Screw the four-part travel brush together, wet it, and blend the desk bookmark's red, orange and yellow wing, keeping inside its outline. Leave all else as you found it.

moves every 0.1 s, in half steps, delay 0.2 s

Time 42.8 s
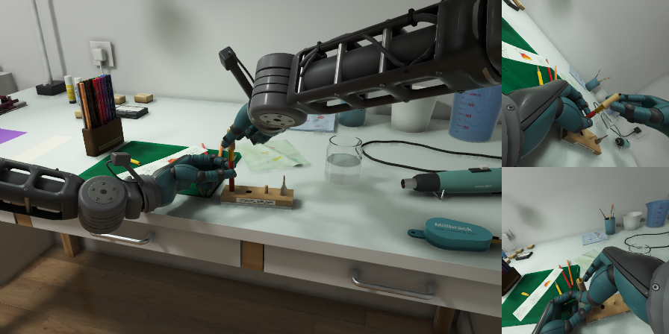C525 R494563411441570539555500584012t515528624i515566626m506544574r490540565e563497306 L491579411600504500500500400004t516461624i522441623m505442622r490460567e361548372

R545496479497474475500t500496500
R539502489494466468500
R533506500493462461500
R529508504493460461500e503460525
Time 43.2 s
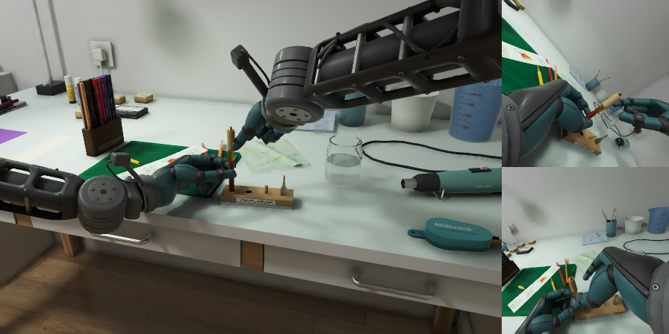C525 R501563407445578531544495590018t515524624i515570626m506544575r490540566e564491302 L491579410600504500500500400004t516461624i522441623m505442622r490460567e361548372

R526510503492460460500
R525510506492460460500
R524512504492460460500
R523512502494458459500
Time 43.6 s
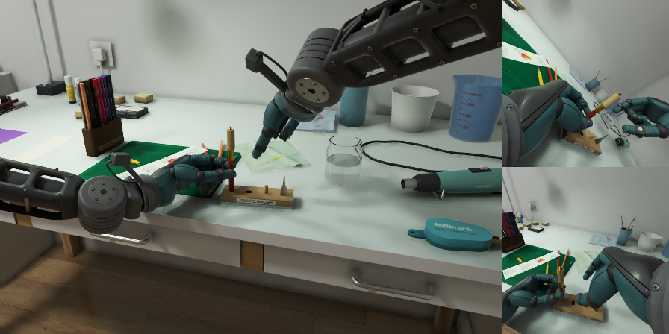C525 R508565407463592515517491598018t515523624i515570626m506544575r490540566e565484307 L491579411600504500500500400004t516461624i522441623m505442622r490460567e361548372

R523516502493460461500e496476530
R522524501494464463500e494492529
R517536499495470469500e495508522
R514544496496478478500
